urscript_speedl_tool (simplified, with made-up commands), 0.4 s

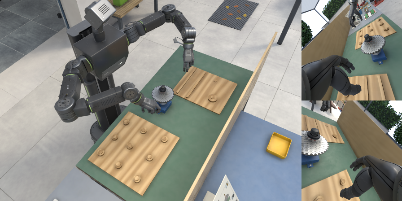R -48 1047 769, 0 100 0, 100 0 -4, 60, tips 12 3 105, 20 76 105, 5 76 105, -8 34 55, -18 33 50. L 166 1046 1093, 0 100 -1, 3 1 100, 40, tips 12 -13 104, 20 -66 105, 5 -66 105, -8 -33 55, -18 -32 50. Base. Camera 1259, -3 78 63, 100 4 0

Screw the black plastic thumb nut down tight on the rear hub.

right: speedl(in_tool([0.000, 0.000, 0.000, 0.00, 0.00, 0.00]), a=5)
right: rq_move(67)
right: set_thumb([0.000, 0.000, 0.000])
right: set_index([0.000, 0.000, 0.000])
right: set_middle([0.000, 0.000, 0.000])
right: set_ring([0.000, 0.000, 0.000])
right: set_little([0.000, 0.000, 0.000])
left: speedl(in_tool([0.000, 0.000, 0.000, 0.00, 0.00, 0.00]), a=5)
left: rq_move(127)
left: set_thumb([0.000, 0.000, 0.000])
left: set_index([0.000, 0.000, 0.000])
left: set_middle([0.000, 0.000, 0.000])
left: set_ring([0.000, 0.000, 0.000])
left: set_little([0.000, 0.000, 0.000])
set_base([0.000, 0.000, 0.000])
